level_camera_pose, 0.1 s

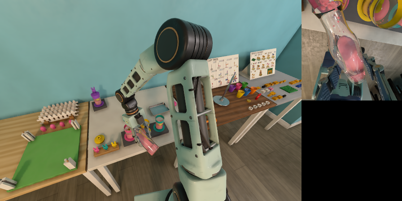R -37 596 352, 28 93 -26, 68 0 74, 58. Base. Camera 740, 0 66 75, 100 0 0
R491649338528593474568500574058 B500500500

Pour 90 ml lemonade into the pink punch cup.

R490652338518597484568500574045
